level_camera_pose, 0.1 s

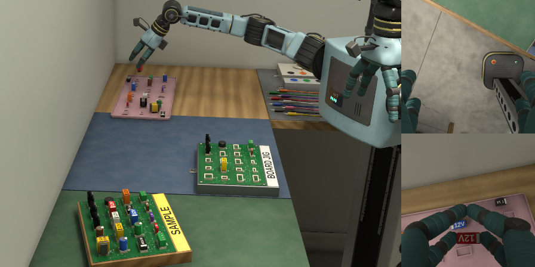R -198 645 2077, -55 83 10, 20 1 98, 0, tips 19 -8 130, 19 5 130, -19 21 131, -19 -20 131. L 355 400 1085, 0 100 0, -44 0 90, 112, tips 19 66 131, 19 -66 131, -19 -66 131, -19 66 131. Base. Camera 755, 2 40 91, 100 -5 0
R451661769445583510520501598000t500500500i500500500m500500500r500500500 L589600521500600500456500590112t500500500i500500500m500500500r500500500 B500500500

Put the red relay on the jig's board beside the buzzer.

R456659759451585521541501591000t500503499i500497498m500495499r500505499
